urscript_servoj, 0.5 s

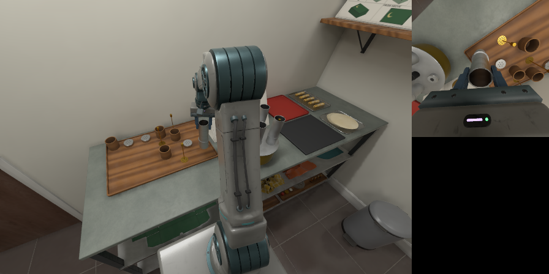R joints 10 21 -3 101 1 57 13, 542 -102 1043, 1 0 -100, 44 90 1, 48. Torso joints 530. Base. Head -23 44. Camera -1 118 1545, 66 -28 -70, -39 -92 0
servoj([0.1734, 0.3738, -0.0470, 1.7595, 0.0251, 0.9997, 0.2195])
rq_move(143)
set_torso([0.530])
set_base([0.000, 0.000, 0.0000])
set_head([-0.4032, 0.7751])

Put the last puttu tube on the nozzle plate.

servoj([0.3718, 0.3930, -0.0868, 1.5812, 0.0392, 1.1621, -0.0922])
rq_move(166)
set_base([0.000, 0.000, -0.0004])
